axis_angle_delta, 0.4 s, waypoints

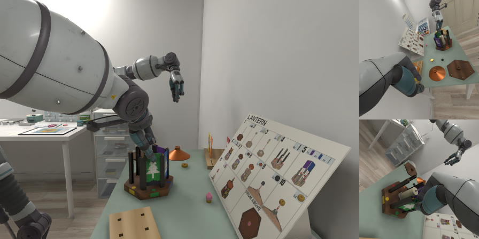R 614 -124 143, 35 16 -92, -8 99 14, 0, tips 22 45 153, 25 63 154, 9 56 79. L 717 399 284, 0 0 -100, -37 93 0, 3, tips 22 -41 153, 24 -75 155, 8 -54 93. Base. Camera 657 -726 371, 7 98 -18, 100 -7 2

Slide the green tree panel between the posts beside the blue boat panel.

right position: 0.0 0.0 -1.2; rotation: -0.40 -0.83 -0.38 0.2; thumb: 0.4 1.5 -0.5; index: 0.1 -0.7 -0.3; middle: 0.0 0.0 0.0
left position: 0.0 0.0 0.1; gripper: 0.3; thumb: 0.0 0.0 0.0; index: 0.0 0.0 0.0; middle: 0.0 0.0 0.0
base: 0.0 0.0 0.0
